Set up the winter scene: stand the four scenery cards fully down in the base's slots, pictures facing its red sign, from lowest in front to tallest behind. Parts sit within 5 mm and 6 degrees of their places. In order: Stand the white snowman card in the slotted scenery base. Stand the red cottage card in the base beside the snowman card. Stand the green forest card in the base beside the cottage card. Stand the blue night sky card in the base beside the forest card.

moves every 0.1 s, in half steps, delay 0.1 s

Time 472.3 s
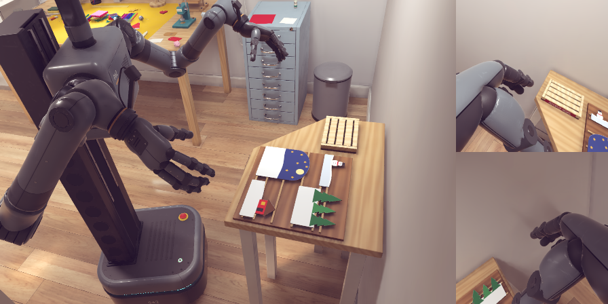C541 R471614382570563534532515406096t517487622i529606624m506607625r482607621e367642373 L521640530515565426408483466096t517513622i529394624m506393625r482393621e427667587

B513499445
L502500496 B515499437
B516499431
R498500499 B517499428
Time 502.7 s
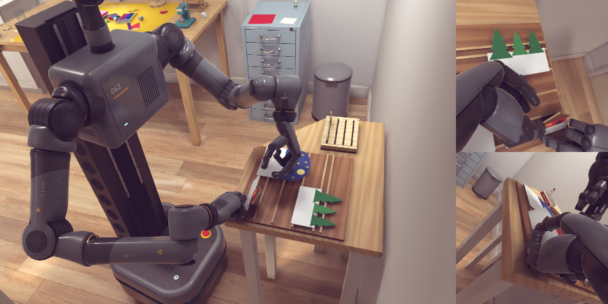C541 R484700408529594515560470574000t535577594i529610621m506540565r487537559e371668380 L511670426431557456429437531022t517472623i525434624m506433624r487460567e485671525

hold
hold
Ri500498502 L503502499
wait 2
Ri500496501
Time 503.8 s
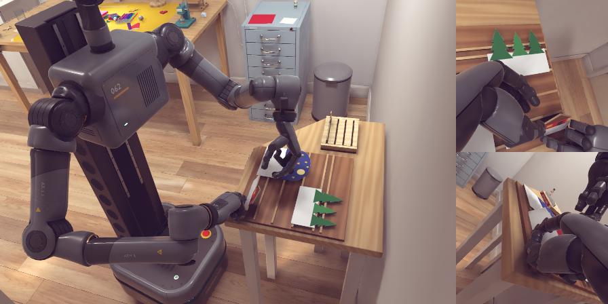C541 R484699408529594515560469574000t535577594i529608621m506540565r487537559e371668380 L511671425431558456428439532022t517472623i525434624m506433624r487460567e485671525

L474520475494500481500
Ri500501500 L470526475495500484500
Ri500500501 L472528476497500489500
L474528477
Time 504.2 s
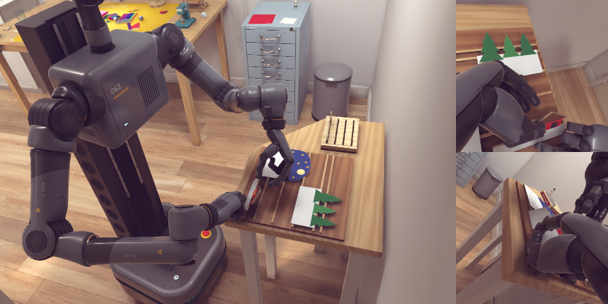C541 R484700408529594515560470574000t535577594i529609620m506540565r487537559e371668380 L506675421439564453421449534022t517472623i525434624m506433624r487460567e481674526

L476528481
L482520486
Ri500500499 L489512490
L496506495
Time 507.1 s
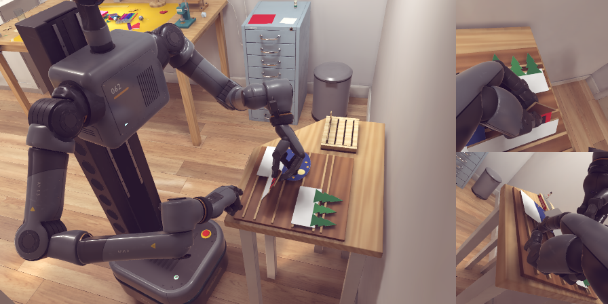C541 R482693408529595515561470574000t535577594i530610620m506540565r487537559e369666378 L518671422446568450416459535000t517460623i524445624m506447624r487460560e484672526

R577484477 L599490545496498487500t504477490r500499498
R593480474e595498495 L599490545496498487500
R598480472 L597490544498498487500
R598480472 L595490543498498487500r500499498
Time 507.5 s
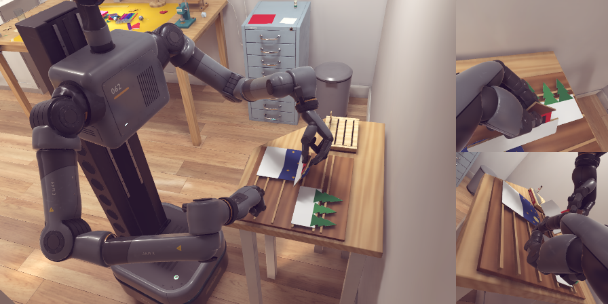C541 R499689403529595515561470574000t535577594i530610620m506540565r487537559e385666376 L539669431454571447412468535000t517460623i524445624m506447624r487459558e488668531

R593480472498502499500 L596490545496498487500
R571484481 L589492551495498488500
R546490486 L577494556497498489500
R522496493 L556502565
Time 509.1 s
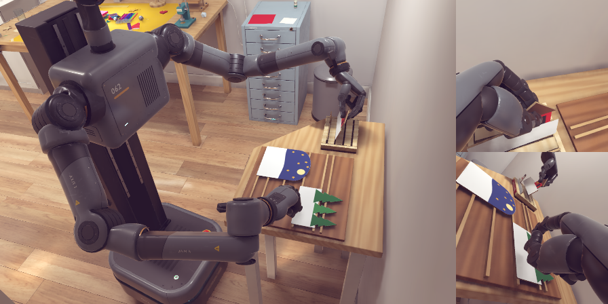C541 R519686397529595514561470573000t535577594i530610620m506540565r487537559e407660377 L576672482463574444408480534000t517460623i524445624m506447624r487458556e491659550

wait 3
L498498499
hold
L497498501
hold
hold
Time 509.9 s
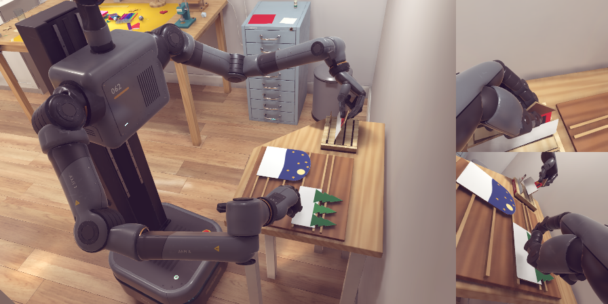C541 R519686397529595514561470573000t535577594i530610620m506540565r487537559e407660377 L576672482463574444408480534000t517460623i524445624m506447624r487458556e491659550

hold
L501508498501504498500
L499516497502504496500
L499516497502504496500
L499512497
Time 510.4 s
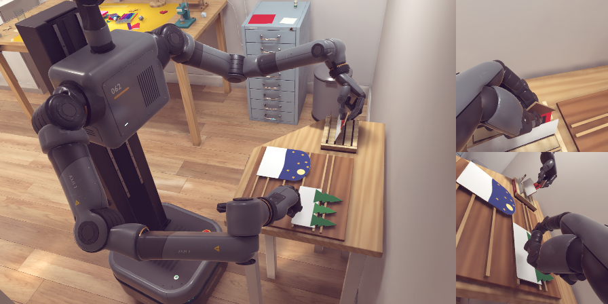C541 R519686397529595514561470573000t535577594i530610620m506540565r487537559e407660377 L576675482463575445409481536000t517460623i524445624m506447624r487458556e490659550

L499510497501500498500
L500510500
L503506499
L505502498
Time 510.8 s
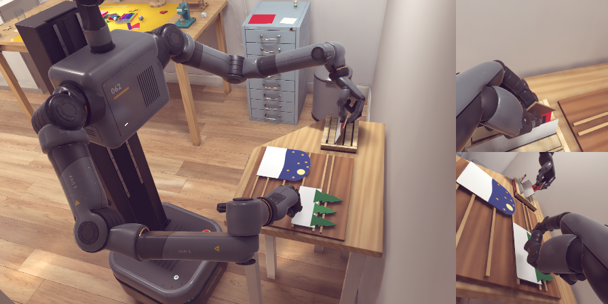C541 R519685397529595514561470573000t535577594i530610620m506540565r487537559e407660377 L576677482463576446409481536000t517460623i524445624m506447624r487458556e490660550

L503500499
L495500502
L488500505499500497500
R500498500 L486500506497500492500
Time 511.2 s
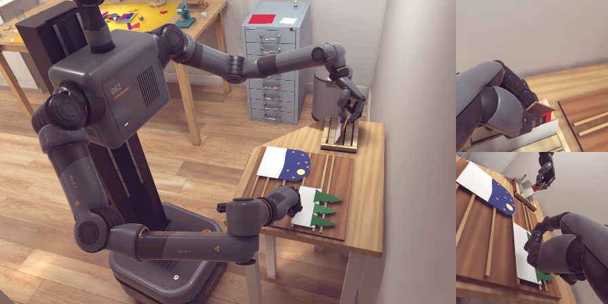C541 R519686397529595514561470573000t535577594i530610620m506540565r487537559e407660377 L576677482463576446409482536000t517460623i524445624m506447624r487458556e490660550

L488500505496500487500
L489502503492500480500
L487504504492500476500
L483504507491500473500
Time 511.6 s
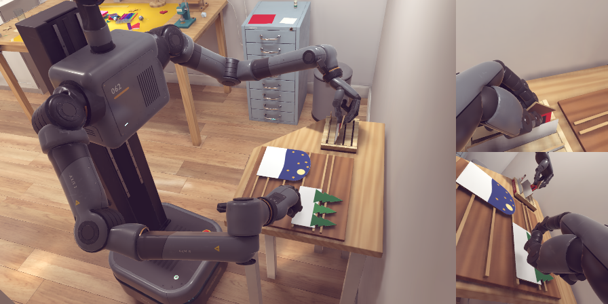C541 R519685397529595514561470573000t535577594i530610620m506540565r487537559e407660377 L574677482473577443407495537000t517460623i524445624m506447624r487458556e485664553

L484504505491500477500
L487506504493500483500
L492510503497500489500
L495510502498500495500
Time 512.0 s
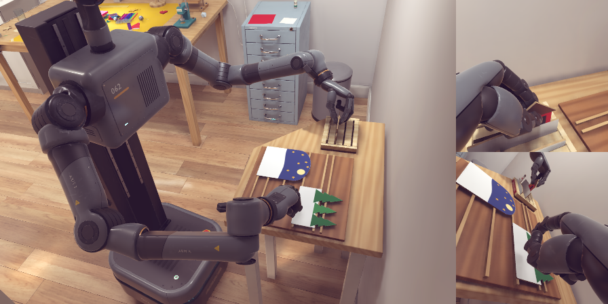C541 R519685397529595514561470573000t535577594i530610620m506540565r487537559e407660377 L571678484485578439407511536000t517460623i524445624m506447624r487458556e476669557

hold
L500504500
hold
hold
R500522500 L498504499t502483493i499509497m500509495r500499500
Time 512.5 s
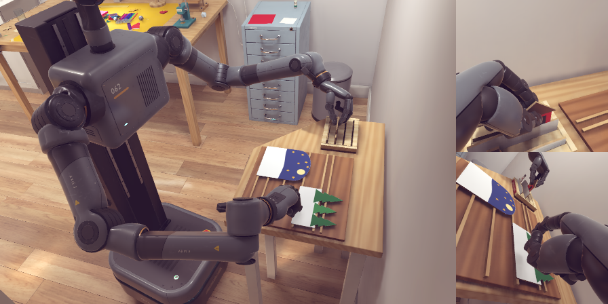C541 R519685397529595514561470573000t535577594i530610620m506540565r487537559e407660377 L571679484487577438408513536000t517460623i524445624m506447624r487458556e475670557

R500544500 Lt501494498i500503499m500503498r500499500
R500552500 Lt500501500i500499500m500499500r500501500
R502546501 Lt500501500i500499500m500499500r500501500
R500534500 Lt500502500i500498500m500498500
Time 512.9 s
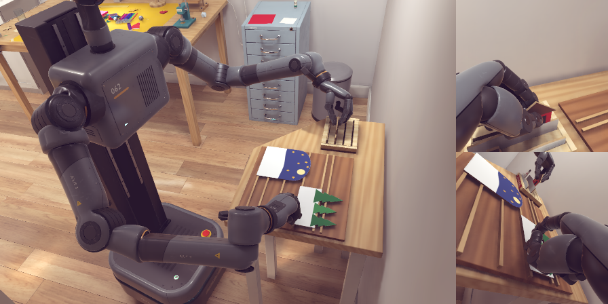C541 R519694397529595514561470573000t535577594i530610620m506540565r487537559e407662379 L571679484487577438408513536000t517461623i524444624m506446624r487458556e474670557

R500522500 Lt500502500i500498500m500498500
R499512502 L501494498t500506500i501494500m500493500r500500502
R496510503 L501484498t500509500i501491500m500490500r500501505
R493510501i500499501 L500466496501500503500t500508500i501493500r500501507
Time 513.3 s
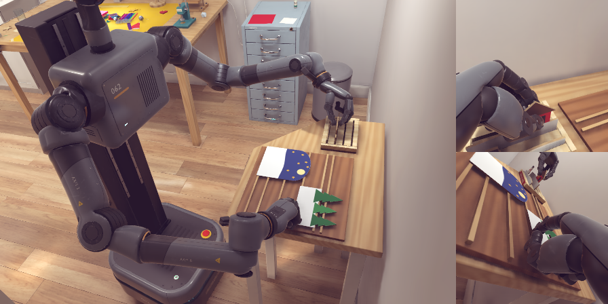C541 R519698397529595514561470573000t535577594i530611620m506540565r487537559e407664380 L571679483486577438408513536008t517465623i525440624m506441624r487458557e475670557

R492510503 L498452490502500505500r500502506
R492510503 L492456471502500513500r500501505
Ri500495502 L483470451504500522500t500501500
L476486433507500531500m500499500r500500502
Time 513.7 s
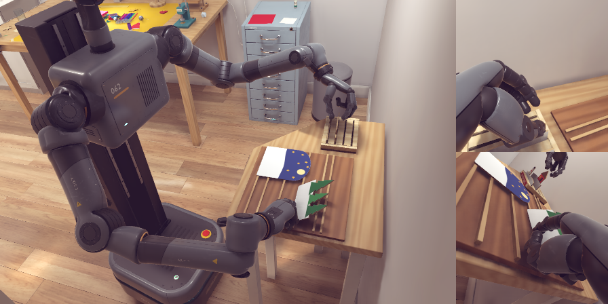C541 R517699397530594515561470573000t535577594i530613620m506540565r487537559e405665380 L569670479481577439407505536020t517472623i525434624m506435624r487460565e479667556

L474498424507500535500
Ri499494502 L472504420506498537500
L472504420507498538500
Ri499493502 L472504420508500536500
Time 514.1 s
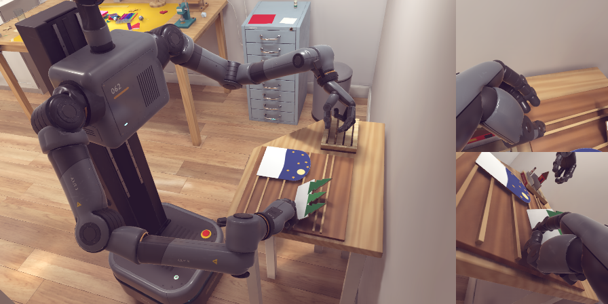C541 R517699398530594515561469573000t535577594i530612620m506540565r487537559e405665380 L562670463461572443409479535021t517472623i525434624m506434624r487460566e487664548

L472504420508500536500
Ri499494502 L470504419507500538500
L472504420507500535500
L474506428506500532500
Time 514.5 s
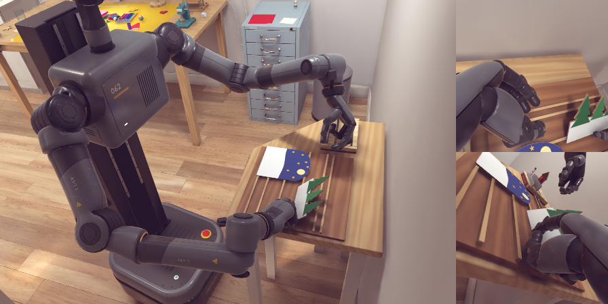C541 R517699398530594515560469574000t535577594i530611620m506540565r487537559e405665380 L555670445442562447419452533021t517472623i525434624m506434624r487460566e494661535

Ri499494503 L478506439506500528500
L485504459504500518500
L493500478503498508500
Ri499495502 L499500493501498503500
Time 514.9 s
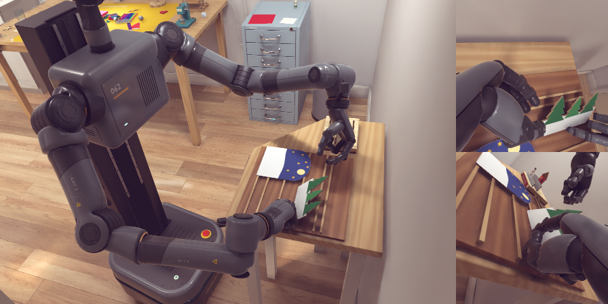C541 R517699398530594515560469574000t535577594i530611621m506540565r487537559e405665380 L550670434432552449429437531021t517472623i525434624m506434624r487460566e497657523

Ri500496501
hold
hold
Ri499494502
hold
L503502499
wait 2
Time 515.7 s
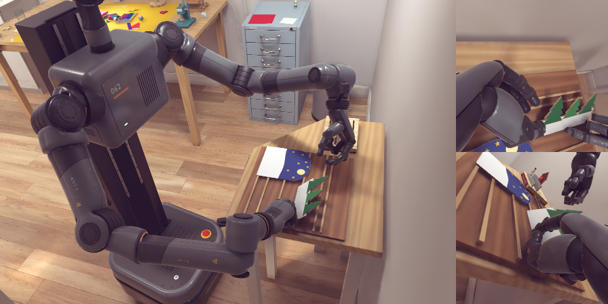C541 R517699398530594515560469574000t535577594i530610621m506540565r487537559e405665380 L550670434432552449429437530021t517472623i525434624m506434624r487460566e498657522

L500502500
hold
L501502498
L502508492
L500518487
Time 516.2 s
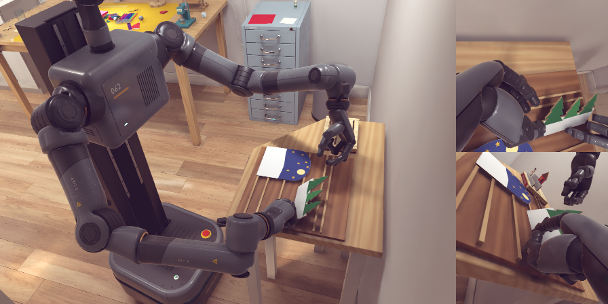C541 R517699398530594515560469574000t535577594i530610621m506540565r487537559e405665380 L550671434432552449429437530021t517472623i525434624m506434624r487460566e498657522

L496528478499500502500
Ri499494501 L491536470
L484532467
L476526467
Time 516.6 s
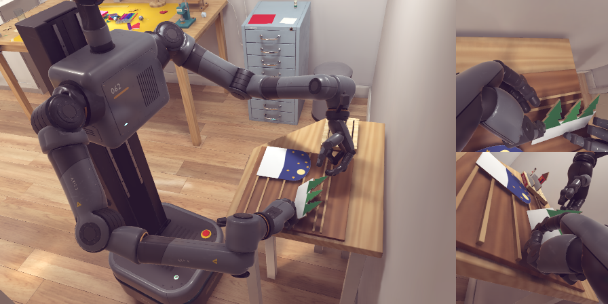C541 R517699398530594515560469574000t535577594i530610620m506540565r487537559e405665380 L549677428431551448429436531021t517472623i525434624m506434624r487460566e497658520

Ri499494502 L475520471
Ri499493502 L477516475
L483512480
L490508488
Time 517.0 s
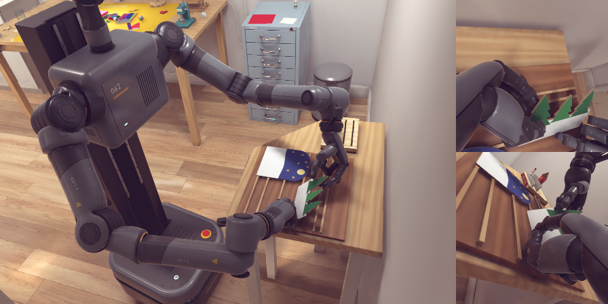C541 R517699398530594515560469574000t535577594i529609620m506540565r487537559e405665380 L543681422431551448429436531021t517472623i525434624m506434624r487460566e494661517

R502506496i499493502 L497504494
L499502497
hold
Ri499494503
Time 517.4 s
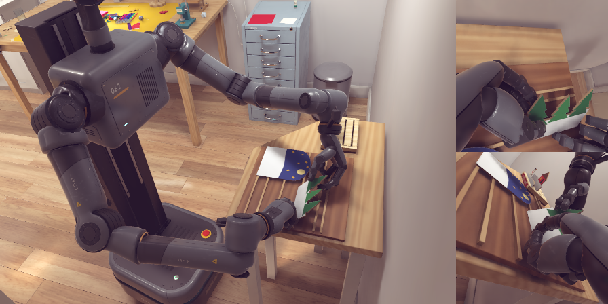C541 R517699398530594515560469574000t535577594i529608621m506540565r487537559e405665380 L542682421432551448429436531021t517472623i525434624m506434624r487460566e494662517

hold
Ri500496502
Ri500498501 L500500500497498496500t500497500i500503500m500503500
Ri500499501 L497496501496498487500t500496500i500504500m500504500
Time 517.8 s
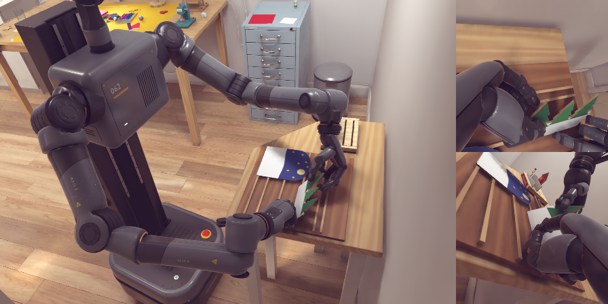C541 R517699398530594515560469574000t535577594i529607622m506540565r487537559e405665380 L542682421432552448429437531021t517472623i525434624m506434624r487460566e494662517

L492492503494500481500m500504500
L495494502496500487500t500497500i500504500m500504500
Ri500498500 Lt500497500i500504500m500504500
Ri500499500 Lt500497500i500504500m500504500
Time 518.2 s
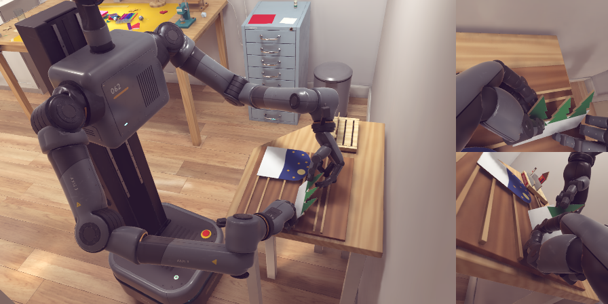C541 R517699397530594515561469573000t535577594i529608622m506540565r487537559e405665380 L541680421438557446423446532012t517468623i525439624m506439624r487460566e491665520

Lt500497500i500504500m500504500
Ri500499500 L500500500t500497500i500504500m500504500
Ri500499500 Lt500497500i500504500m500505500
Ri500500499 Lt500496500i500504500m500505500
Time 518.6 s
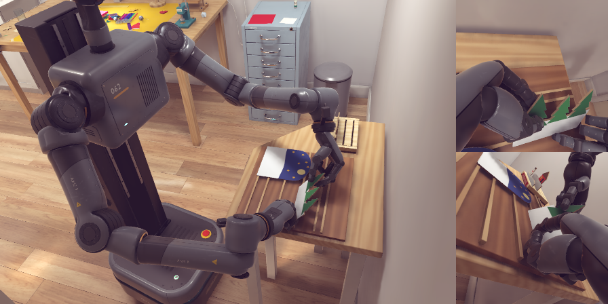C541 R517700397529594515560470574000t535577594i529609621m506540565r487537559e405665380 L541680421438556446423445532004t517465623i524444624m506444624r487460566e491665520

R501500498 Lt500496500i500504500m500504500
R498496499 Lt500499500i500501500m500500499
R494486499i500499500 L501498498t501489496i500505498m500504497r500499499
R488474501i500501500 L503490499t502480491i499509495m500509494r500500497
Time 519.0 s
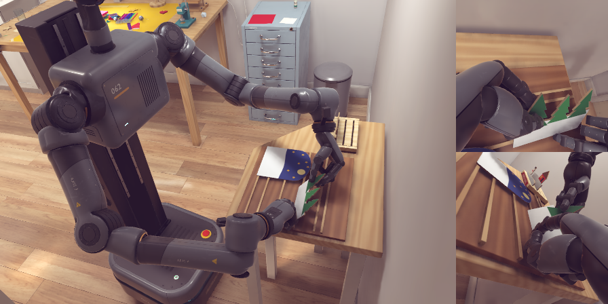C541 R516699397529595514561470573000t535577594i529609620m506540565r487537559e405665380 L542681421438556446423445532001t517463624i524446625m506447624r487460566e491665520

R483470502e488498494 L507480499t503476489i499512494m500511494
R487478502e490500497 L514466503499500497500t503478490m500510495r500500497
R493488501e495500497 L526458511498500495500i499513495m500511495r500500497
L542462533497498489500r500500497
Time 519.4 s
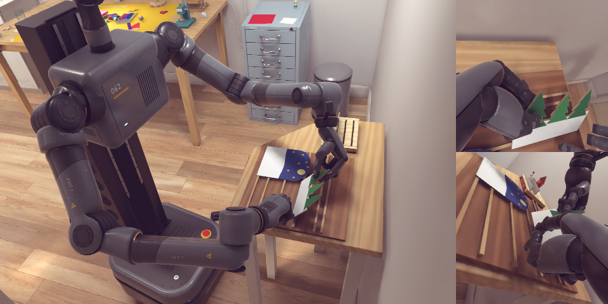C541 R514694398529595514561470573000t535577594i530610620m506540565r487537559e402664378 L544675422438557446422446532000t517460622i524446624m506447623r487460563e493663520

R498498504 L555470554493498483500r500500497
R496496516 L562474571491498477500e508492549
R490494533 L565478579492498476500m500510495r500499497
R483490559 L566480582493498474500
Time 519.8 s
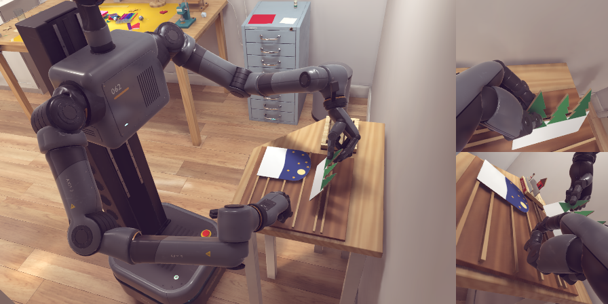C541 R513693400529595514561470573000t535577594i530610620m506540565r487537559e401665378 L556669434447562442415459533000t517461623i524446624m506448624r487460559e495660526

R475486582 L566482582491498473500
R473484596499500502500 L566484582492498476500r500499499
R472484602 L561486581492498480500
R471484604 L550494582494498486500
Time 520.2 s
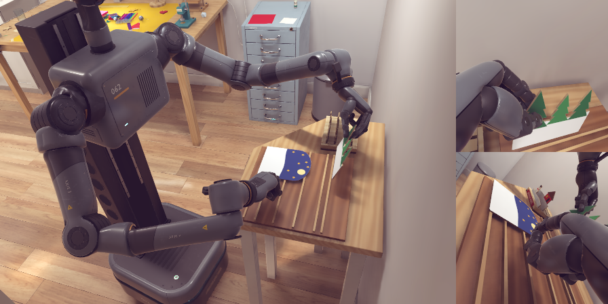C541 R508690418529595513562471573000t535577594i530610620m506540565r487537559e397666379 L571665452461568438409478534000t517461623i524446624m506448624r487459557e495659536

R470484601 L540504584497498492500
R472484593e503512515 L530510585
R477486578 L527512586501500498500
R486492549 L525514585
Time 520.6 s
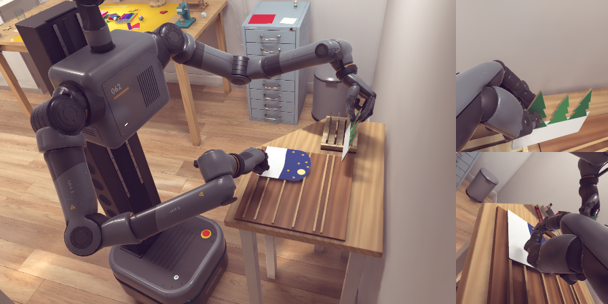C541 R502687440529595513562471573000t535577594i530610620m506540565r487537559e397668380 L580666470465568436407484533000t517461623i524446624m506448624r487458557e494658543

R494496524 L525514583
R498498508 L525512583
L523512577
L518510561
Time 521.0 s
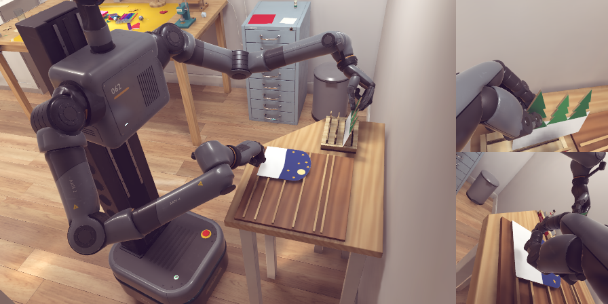C541 R500686445528595513561471573000t535577594i530610620m506540565r487537559e398669382 L586669489465569436407484533000t517461623i524446624m506448624r487458557e494655549

L513506540
L506502519
hold
hold
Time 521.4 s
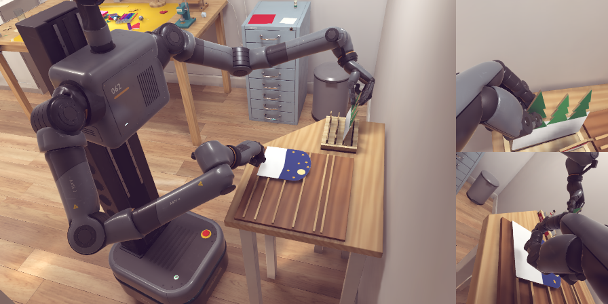C541 R500686445528595514561471573000t535577594i530610620m506540565r487537559e398669382 L588670496465569436407484533000t517461623i524446624m506448624r487458557e495653551

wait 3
L498498499
hold
hold
L499508502497500501500
L499516502
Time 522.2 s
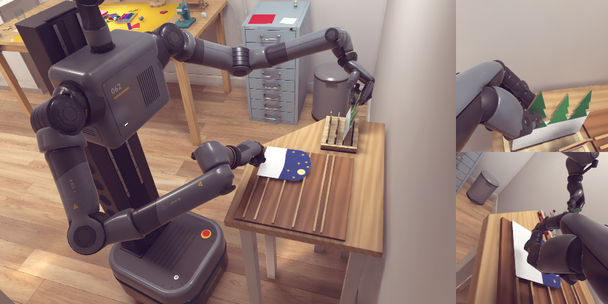C541 R500686445528595514561471573000t535577594i530610620m506540565r487537559e398669382 L588670496465569436407484533000t517461623i524446624m506448624r487458557e495653551

L499518502497500501500
L500514500
L500510500i499514494r500499499
L500508500
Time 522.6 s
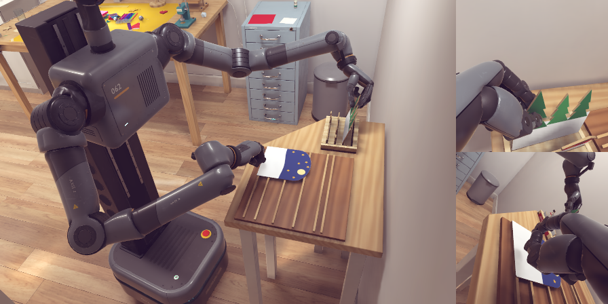C541 R500686445528595514561471574000t535577594i530610620m506540565r487537559e398669382 L588673496465567435407484534000t517461623i524446624m506448624r487458557e494654550

L503506499
L505502498
L501500498
L495500502498500499500
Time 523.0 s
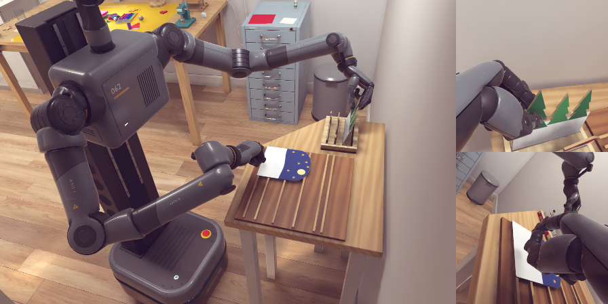C541 R500686445528595514561471574000t535577594i530610620m506540565r487537559e398669382 L588675496465567435407484534000t517461623i524447624m506448624r486457556e495654550

L488500505497498496500
L486500506497498494500
L489500503496500487500
L492502503494500481500
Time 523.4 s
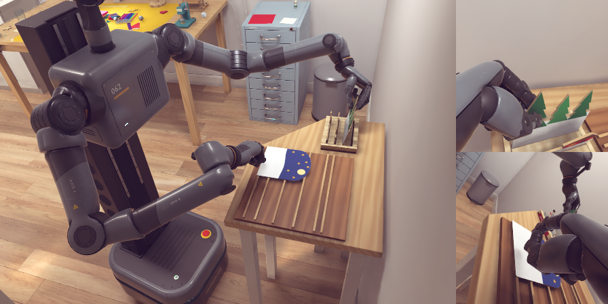C541 R500686445528595514561471574000t535577594i530610620m506540565r487537559e398669382 L587675497467567434406487533000t517461623i524447624m506448624r486457556e492656552

L487502504493500478500
L484504505493500478500
L484504505492500480500
L487506504494500486500
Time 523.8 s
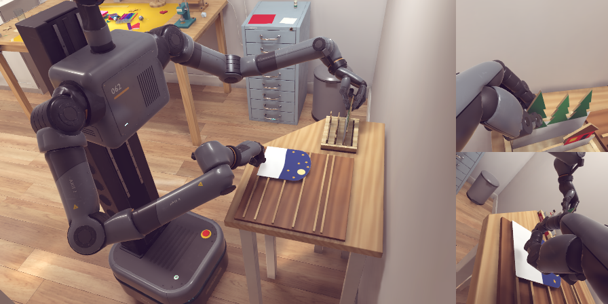C541 R500686445528595514561471574000t535577594i530610620m506540565r487537559e398669382 L584675497478569431406503533000t517461623i524447624m506448624r486457556e485662555

L492508503496500491500
L496510500
hold
L499504502500502500500
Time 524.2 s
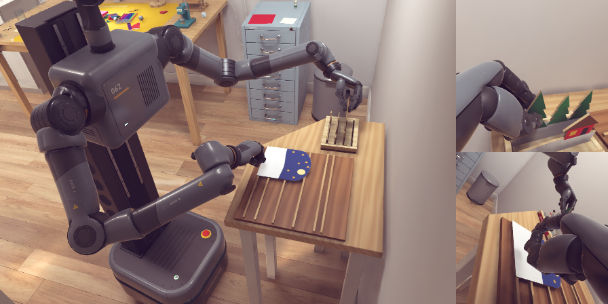C541 R500686445528595514561471574000t535577594i530610620m506540565r487537559e398669382 L583677498484568428406512533000t517461623i524447624m506448624r486457556e481666556

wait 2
L500504500t502483494i499510496m500507497
Lt501494498i500504499m500502499
L499504497t500501500i500499500m500499500
Lt500501500i500499500m500499500
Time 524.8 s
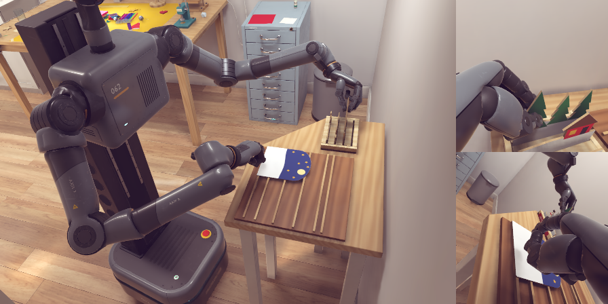C541 R500686445528595514561471573000t535577594i530610620m506540565r487537559e398669382 L582677498483567428407513533000t517462623i524446625m506448624r486457556e481666556

Lt500502500i500498500m500498500
Lt500502500i500498500m500498500
L500498500t500506500i501493500m500492500r500501502
L500490500t500509500i501490500m500489500r500501505
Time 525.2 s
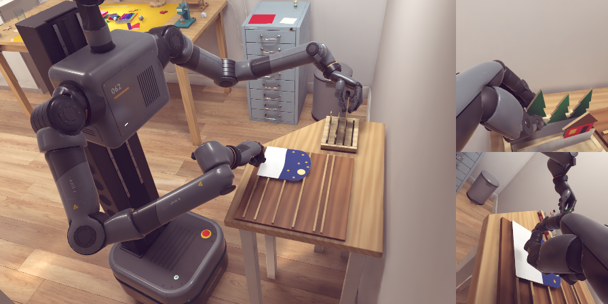C541 R500686445528595514561471574000t535577594i530610620m506540565r487537559e398669382 L582677498483568428407512534003t517464623i524444625m506445624r486457556e481666556

L502470501t500507500r500501505
L502450501r500501505
L497432496502500501500r500501505
L489424490504500505500r500501505
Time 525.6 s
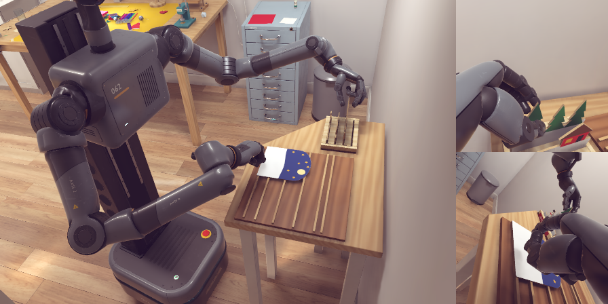C541 R500686445528595514561471574000t535577594i530610620m506540565r487537559e398669382 L583670498483568428406512533021t517472623i525435625m506435624r487459562e482664557

L474436480507502513500
L458458467512502520500t500500501
L445474458517504524500r500500501
L439482453517506527500
